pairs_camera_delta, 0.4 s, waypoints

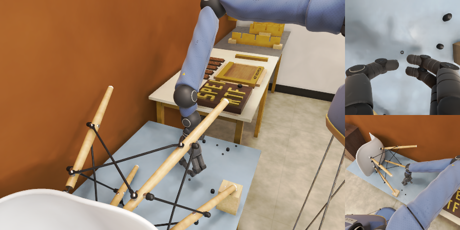R 73 240 1195, 1 86 51, 64 39 -66, 15, tips 0 -20 158, 15 18 160, -15 18 160. Base. Camera 889, 0 -86 -51

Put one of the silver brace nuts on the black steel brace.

position x=+1 y=+26 z=+13 rotation rx=-0.3 ry=-18.8 rz=-10.8 grip=-1 thumb thumb_x=+0 thumb_y=+0 thumb_z=+0 index index_x=+0 index_y=+0 index_z=+0 middle middle_x=+0 middle_y=+1 middle_z=+0 | base forward=+0 left=+0 turn_left=+0.0
